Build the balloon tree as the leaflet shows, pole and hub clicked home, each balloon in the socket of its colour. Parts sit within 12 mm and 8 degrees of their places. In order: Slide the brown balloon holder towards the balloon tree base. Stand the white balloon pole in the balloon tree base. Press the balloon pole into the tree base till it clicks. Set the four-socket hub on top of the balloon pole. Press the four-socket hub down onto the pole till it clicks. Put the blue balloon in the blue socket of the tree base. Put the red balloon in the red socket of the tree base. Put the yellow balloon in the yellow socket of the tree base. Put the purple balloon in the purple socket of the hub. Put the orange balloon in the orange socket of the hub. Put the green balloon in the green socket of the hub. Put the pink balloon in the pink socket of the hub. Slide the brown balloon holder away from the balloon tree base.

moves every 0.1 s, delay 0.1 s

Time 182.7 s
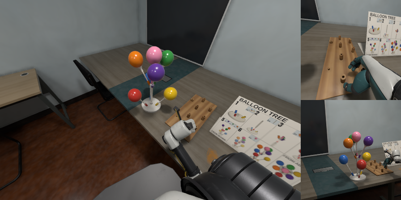C546 R556648339490588546597498526046t515517625i523578625m506578626r490540566l479539559e565632240

hold
hold
R499499500500501500500
hold
hold
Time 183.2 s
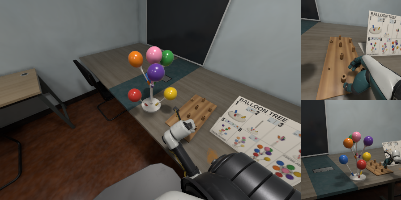C546 R556649339490588546597498525046t515517625i523578625m506578626r490540566l479539559e564632240

R498502502
R497507504
R496513507
R496518510499500500500t500503500i500498500m500497500
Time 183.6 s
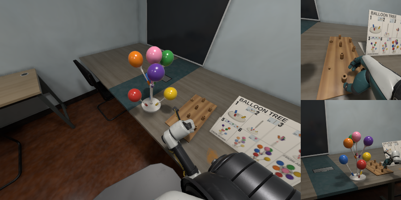C546 R556650340490588546597498525046t515517625i523578625m506578626r490540566l479539559e563633240

R497517510t500506500i500495500m500494500
R498512507
R498506503t500502500i500499500m500499500
Rt501513497i500494499m500494498r500500498l500501499
